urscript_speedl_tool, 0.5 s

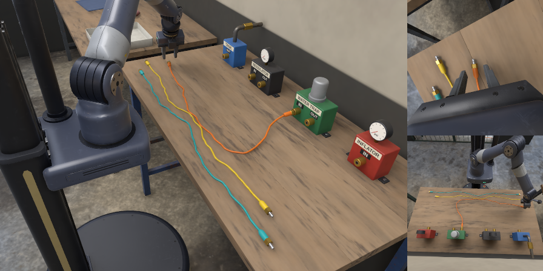R -138 621 1382, -10 94 33, 95 -1 30, 40. Base. Camera 673, 1 61 79, 100 -2 0

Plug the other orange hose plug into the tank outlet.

speedl(in_tool([-0.009, -0.004, 0.009, -0.03, 0.00, 0.08]), a=5)
rq_move(169)
set_base([0.000, 0.000, 0.000])
